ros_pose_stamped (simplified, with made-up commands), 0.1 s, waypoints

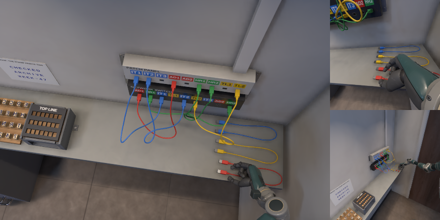R 574 -464 893, 13 70 -71, 98 -18 0, 14, tips 15 26 124, 16 68 125, 6 43 75, -10 41 66, -21 39 60. Base. Camera 307 -247 2076, 38 6 -93, 15 -99 0
pose: {position: {x: 0.5737, y: -0.4636, z: 0.8927}, orientation: {x: -0.708, y: -0.594, z: -0.295, w: 0.244}}
gripper: {position: 0.0141}
thumb: {thumb_x: 0.0152, thumb_y: 0.0263, thumb_z: 0.1242}
index: {index_x: 0.0155, index_y: 0.0677, index_z: 0.1253}
middle: {middle_x: 0.0062, middle_y: 0.0432, middle_z: 0.0745}
ring: {ring_x: -0.0100, ring_y: 0.0405, ring_z: 0.0660}
little: {little_x: -0.0215, little_y: 0.0394, little_z: 0.0598}
base: {forward: 0.0000, left: 0.0000, turn_left: 0.000}

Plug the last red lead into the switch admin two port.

pose: {position: {x: 0.5773, y: -0.4458, z: 0.8722}, orientation: {x: -0.720, y: -0.579, z: -0.299, w: 0.239}}
gripper: {position: 0.0142}
thumb: {thumb_x: 0.0154, thumb_y: 0.0262, thumb_z: 0.1242}
index: {index_x: 0.0154, index_y: 0.0676, index_z: 0.1253}
middle: {middle_x: 0.0062, middle_y: 0.0432, middle_z: 0.0746}
ring: {ring_x: -0.0100, ring_y: 0.0406, ring_z: 0.0653}
little: {little_x: -0.0209, little_y: 0.0395, little_z: 0.0591}
base: {forward: 0.0002, left: 0.0008, turn_left: 0.000}
